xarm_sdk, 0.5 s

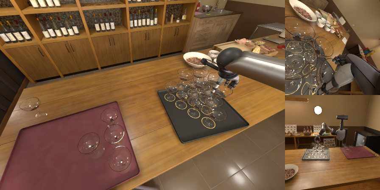R 556 -305 1149, 1 -1 -100, 52 -85 1, 81, tips 9 -8 104, 18 86 104, 3 88 103, -11 86 101. Base. Camera 131 8 1500, 68 9 -72, 13 -99 0
arm.set_servo_cartesian([556.5, -305.2, 1148.5, 179.5, -0.2, 31.4])
arm.set_gripper_position(850)
arm.move_thumb(9.2, -8.2, 103.7)
arm.move_index(18.1, 86.2, 103.8)
arm.move_middle(2.7, 88.4, 103.2)
arm.move_ring(-11.3, 85.8, 101.5)
base.move(0.0, 0.0, 0.0)

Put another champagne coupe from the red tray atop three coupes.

arm.set_servo_cartesian([557.7, -304.3, 1138.8, 179.5, -0.2, 31.4])
arm.set_gripper_position(713)
arm.move_thumb(8.7, 4.6, 106.4)
arm.move_index(18.0, 82.9, 104.4)
arm.move_middle(2.9, 83.6, 103.7)
arm.move_ring(-10.6, 81.6, 102.2)
base.move(0.0, -0.1, 0.0)
